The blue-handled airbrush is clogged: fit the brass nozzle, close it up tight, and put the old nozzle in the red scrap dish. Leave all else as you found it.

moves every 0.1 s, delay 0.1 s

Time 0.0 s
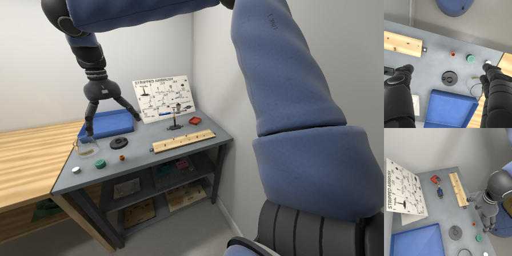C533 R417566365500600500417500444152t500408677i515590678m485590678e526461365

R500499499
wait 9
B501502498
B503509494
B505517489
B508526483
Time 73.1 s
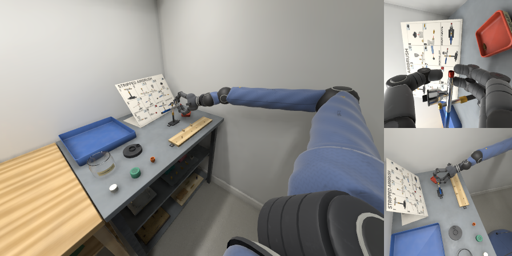C533 R473586462426534558527594479019t500478659i515521660m485519659e636545366

Rm500502502
Ri500495500
Rt500504500i500495500
Rt500498500i500495500
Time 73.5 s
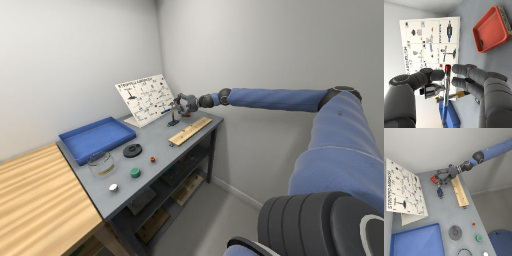C533 R472586460426534557527594479013t500482659i515516660m485520660e636543366

Ri500495500
Rt500501498i500499499m500498499
Rt500508497i500497498m500495498
Rt500513494i500493496m500491496
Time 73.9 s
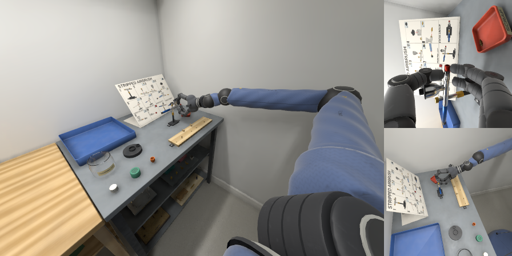C533 R472586460426535557527594479012t500481658i515513660m485519660e636543366

Rt500515492i500490494m500489495
Ri500489493m500492496
Rt500513493i500487493m500492497
hold
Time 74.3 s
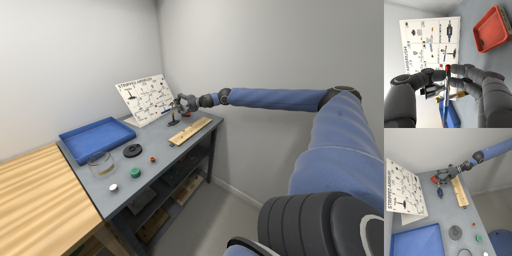C533 R472586460426535557527594479006t500485657i515513660m485514658e636543366

hold
hold
R499500499495500493500
R499500499491500487500
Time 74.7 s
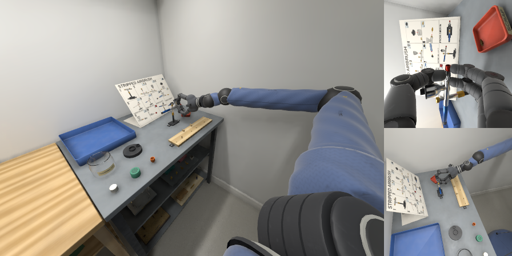C533 R472586460426535557528594478005t500485658i515512660m485513658e635542367

R498500499488500484500
R498500499487500483500
R498500499487500483500
R498501500488500483500e464463518
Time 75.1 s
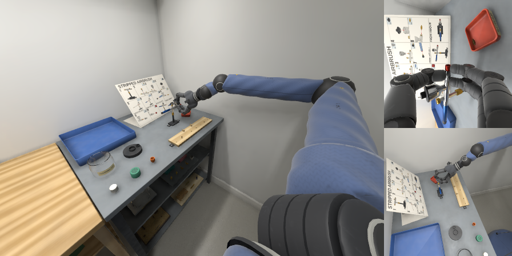C533 R473586460436559549547581464005t500485657i515512660m485513658e625531373

R499501500488501482500
R499501500487501482500
R498502500487500482500
R499502500487500483500t500511495m500492495
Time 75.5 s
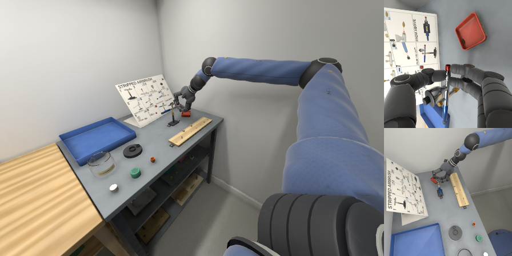C533 R473587460452579537563561451005t500486656i515513660m485514659e609516380

R499502500487500483500
R499502500488500482500e442467513
R499503500488500482500
R499503500488500482500
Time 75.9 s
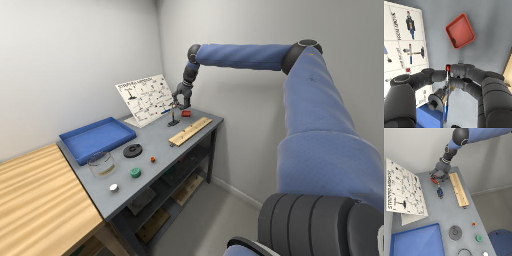C533 R473586460471593522574536443005t500486656i515513660m485514658e587502384

R500504500487500482500t500510497i500486492
R500504499488500483500
R500503499493501489500
R500503499497500495500
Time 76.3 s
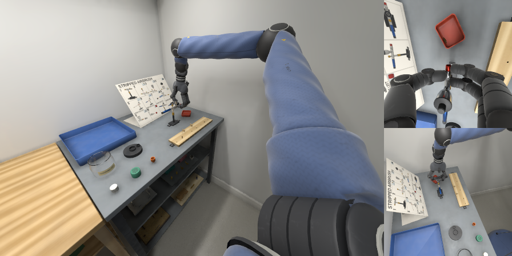C533 R474586459493600505579509439004t500486656i515513660m485514658e565495387

hold
R501503499
R499498499500500500500
hold
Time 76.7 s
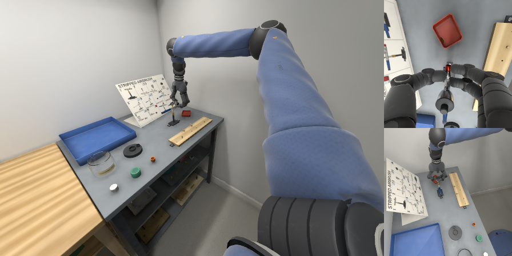C533 R474586459494600504579507439004t500486656i515513660m485514658e564494387

Ri500486491
hold
R500498498
hold
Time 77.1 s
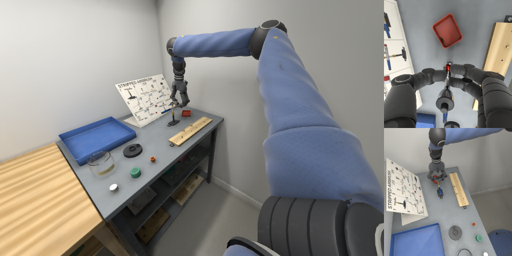C533 R474586459494600504579507439004t500486657i515512659m485514658e564494386

hold
R499499499
R500498498
hold
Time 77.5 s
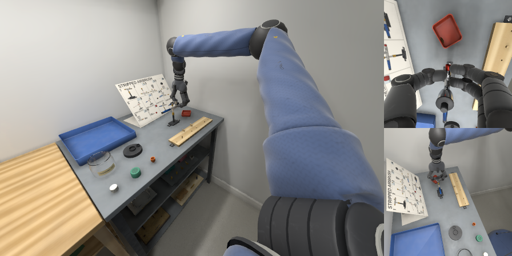C533 R474586459494600504579507439004t500486658i515512659m485513658e564494386

hold
hold
Ri500487493m500491495
Rt500506497i500493496m500495497
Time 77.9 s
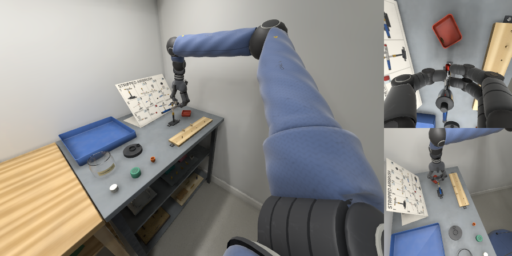C533 R474586459494600504579507439004t500486658i515512659m485513658e564494386

Rt500501500i500499500m500499500
Rt500499500i500501500m500502500
Rt500497500i500503500m500503500
Rt500496500i500504500m500504500
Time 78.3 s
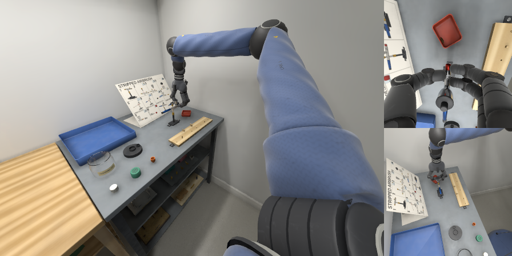C533 R474585459494600504579507439006t500485658i515513659m485514658e564494386

Rm500502500
hold
Rt500499500
R500500499503500503500t500499500i500501500m500501501
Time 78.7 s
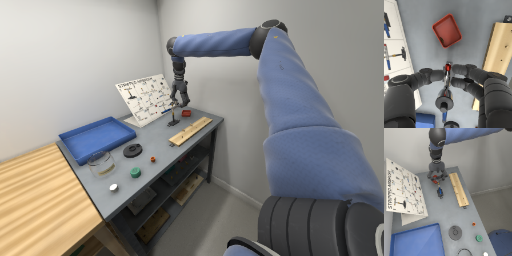C533 R474586458494600504579507439013t500481658i515517660m485517658e564494386

R501503500509500510500i500502500e541511496
R502504499513500516500
R502501497515500520500t500499501m500501501
R500499497516500521500
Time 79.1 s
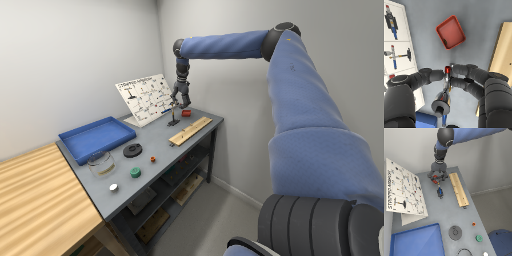C533 R474587459480597516577526441015t500480658i515518660m485517659e586501384

R499499498516500522500e572542486
R499498497517500523500
R500498497518500524500
R501499497518500525500
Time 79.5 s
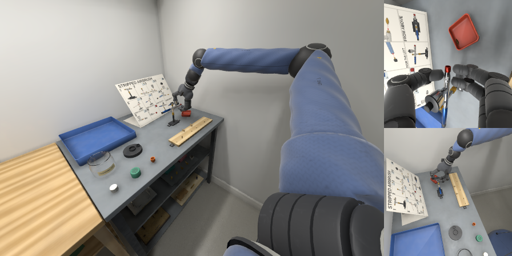C533 R473587460450577540561564453016t500480659i515519660m485518660e613518378

R500498498519499526500
R501498498519499526500
R501498498519500525500t500502499
R502498498514500518500t500506499i500496500m500495500
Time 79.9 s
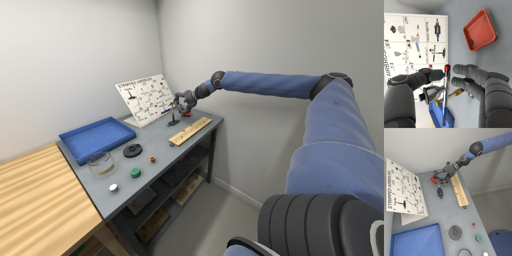C533 R472587460431549553539587470016t500480659i515519660m485518660e633540368

R502498498507500510500t500505500
R500498498t500500499i500496500m500495500
Rt500498500i500496501m500501500
Ri500496501m500501500
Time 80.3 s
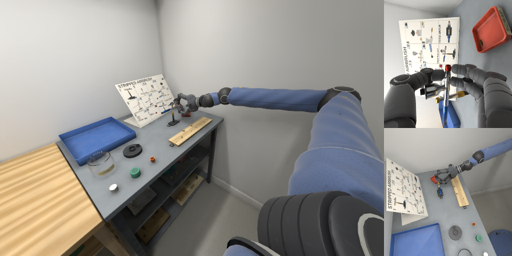C533 R473586460426535558528594478011t500481659i515514660m485514660e636544366

Ri500495500
Rt500501500i500499500m500499500
Rt500507496i500496497m500495497
Rt500513493i500492495m500491495
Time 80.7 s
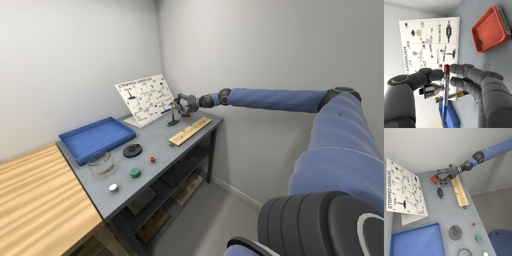C533 R473586460426535557527594479011t500480659i515512661m485515660e636544366

Rt500516491i500488493m500489494
Rt500514492
Ri500488494m500490496
Rm500490495
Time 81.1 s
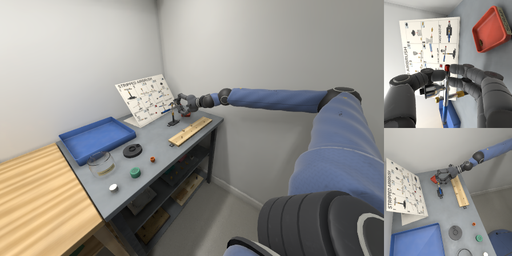C533 R473586460426535558527594479004t500485657i515511659m485512658e636544366

Rt500512494
hold
hold
R498499500496500493500e493487505
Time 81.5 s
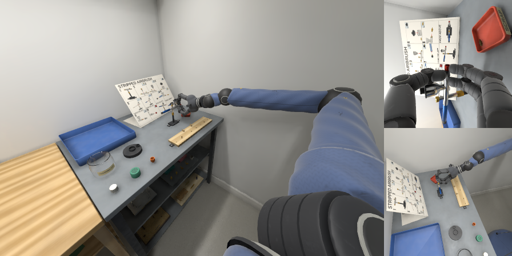C533 R473586460426535557527594479004t500485657i515510659m485512658e636544366

R498499500491500487500
R497499500488500484500
R497499500487500483500
R497500500487500483500e467463518
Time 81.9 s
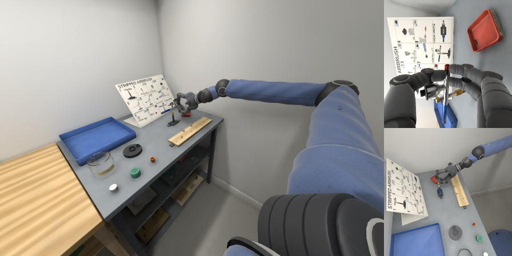C533 R473586460433553552542585468004t500485657i515511659m485511659e628534371

R497501500487500483500
R497501501487500483500
R498501501487500482500
R498502500487500482500
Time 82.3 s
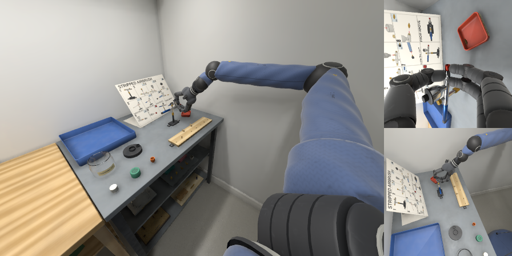C533 R473586460447574540559567454004t500485657i515511660m485512659e613519378

R498502500487500482500i500487493
R498502500487500482500e445463514
R498502500487500482500
R498502501487500482500
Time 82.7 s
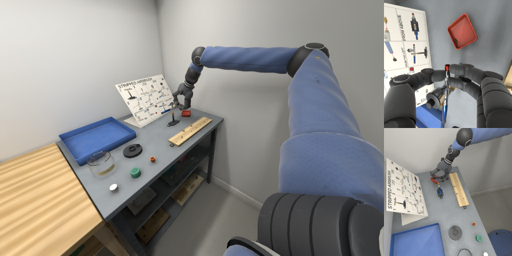C533 R474586459466591525572542445004t500485657i515511660m485511659e593504383

R499503500488500482500
R499503500488500483500
R499503500488500484500
R499503500492500489500
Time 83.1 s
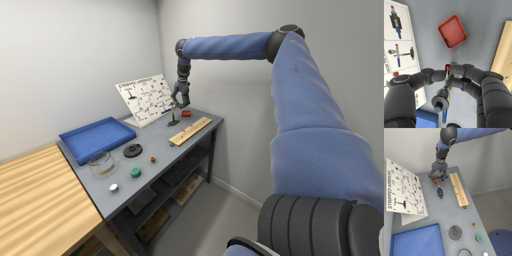C533 R474586459487599509578515440004t500485656i515512660m485512659e569495386

Rt500511496i500486492m500490494
hold
hold
R499498499500500500500
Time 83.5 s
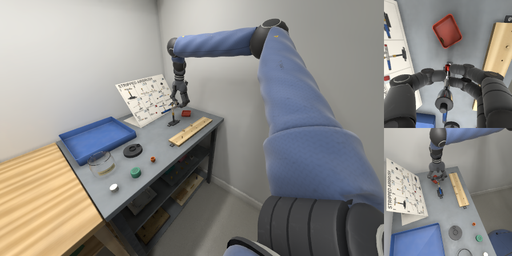C533 R474586459494600504579508439004t500485657i515512659m485512659e564493386

hold
R499499499
hold
R500498498500500500500
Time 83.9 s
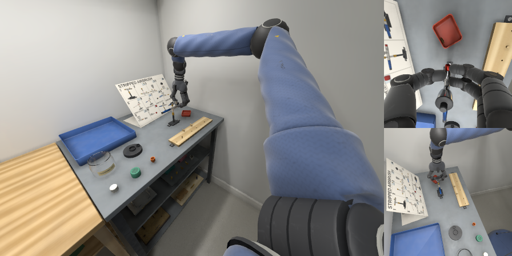C533 R474586459493600504579508439004t500485658i515511659m485512659e565493386

hold
hold
hold
Ri500488493
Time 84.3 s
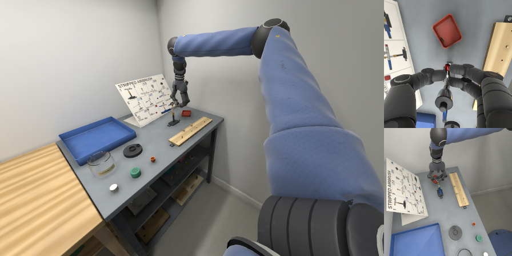C533 R474586459493600505579508439004t500485658i515511660m485512659e565493386

Rt500505497i500494497m500495497
Rt500499500i500500501m500501500
Rt500498500i500502500m500502500
R499499499t500497500i500503500m500503500
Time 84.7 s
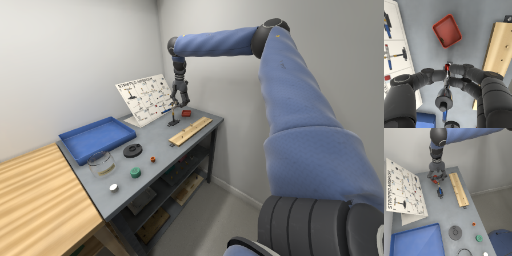C533 R474585458493600504579508439005t500484658i515512660m485513659e565493386

Rt500496500i500504499m500504500
Rm500504500
hold
Ri500503500
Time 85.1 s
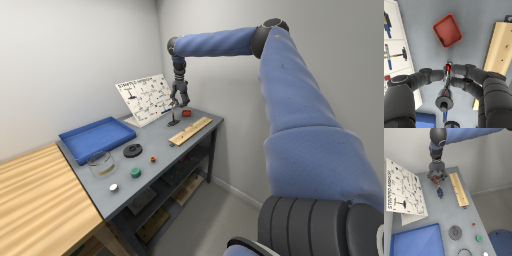C533 R474586459493600504579508439014t500480658i515516660m485517659e565493386

R500500499504500503500t500500501m500501501
R501504499509500510500e543512496
R502505498513500517500e567522492
R502501498515500520500e577531489
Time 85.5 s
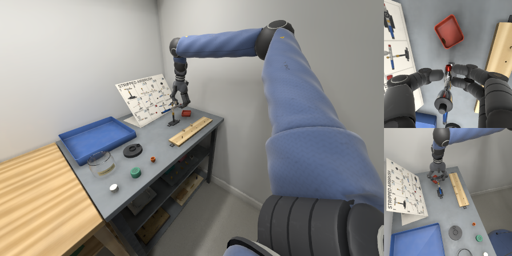C533 R475587459485598512578519440015t500480659i515518660m485518660e580497384

R500499497516500521500
R499498498517500522500
R499498498517500523500
R500498497518499524500
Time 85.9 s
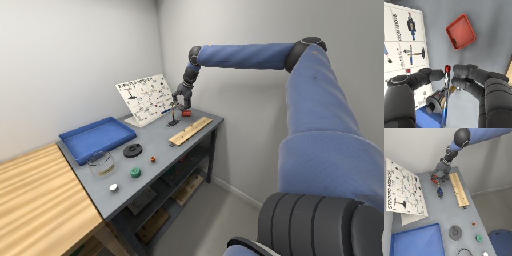C533 R473588460459585533567553448016t500480659i515518660m485518660e608513379

R501499497519499525500
R501499497519500526500e558559474
R501498498519500526500
R500498498518500524500i500498501m500498500
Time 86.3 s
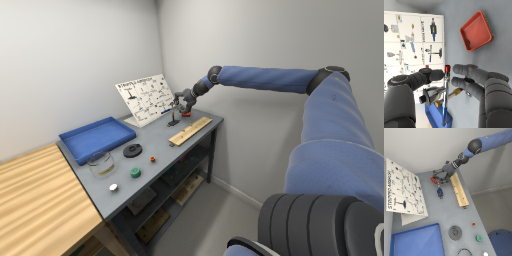C533 R472587460435556551544583466016t500480659i515518660m485518660e630535370

R502499498512500517500i500496501m500495500
Ri500495500m500495500
R500497498502499503500i500494500m500495500
Ri500495500m500495500
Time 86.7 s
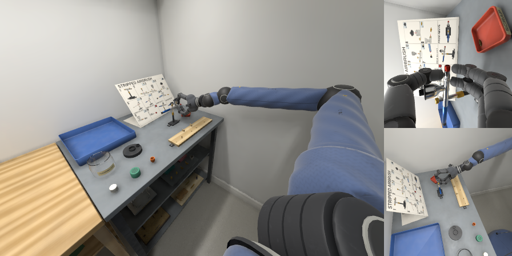C533 R472586460426535557528594478011t500480659i515514660m485514660e636543366

Ri500498500m500500499
Rt500505498i500497498m500497498
Rt500511494i500493495m500493495
Rt500515491i500489493m500488493
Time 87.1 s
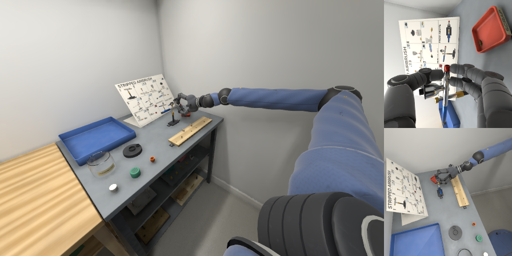C533 R472586460426535557527594479009t500481659i515512660m485513660e636543366

Rt500513492
Rt500513493i500488494m500487494
hold
hold
R499498499496500494500
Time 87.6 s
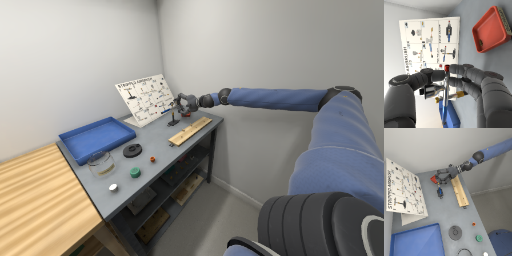C533 R473586460426535557527594479005t500484657i515511659m485512660e636543366

R498498499491500487500e484485512
R498498499488500484500
R498499500487500483500
R498499500487500483500
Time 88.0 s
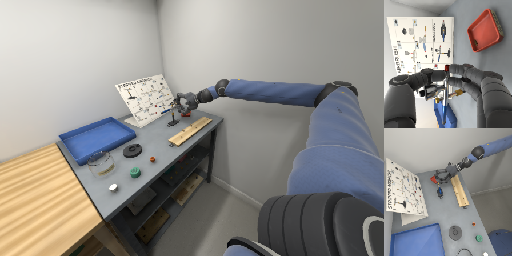C533 R473586460434556551544583466005t500484656i515511660m485512660e628535371

R498499500487500483500
R498500500487501482500
R498500500487501482500e455462519
R498500500487501482500
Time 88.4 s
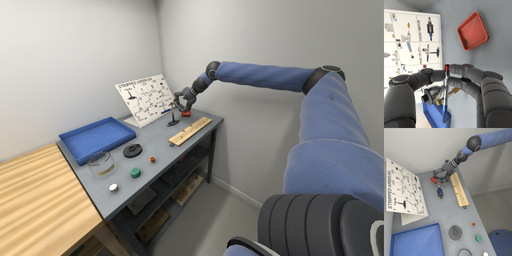C533 R473587460447575540559566454005t500484656i515511660m485511660e614521378

R499501500487500482500
R499501500487500482500
R499501500487501483500t500511496i500488493m500487492e443467514
R499501500487501483500e439465511
